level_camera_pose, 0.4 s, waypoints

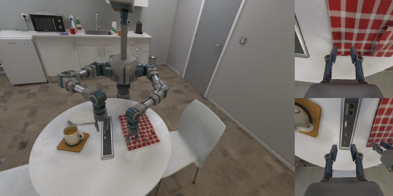R -209 663 590, 3 100 -6, 93 0 37, 39. L -24 774 601, 3 100 -6, 93 -1 37, 39. Base. Camera 1562, 6 57 82, 100 -10 0
R448666398503600494593500537039 L494694400503600494593499537039 B500500500

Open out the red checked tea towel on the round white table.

L494698400
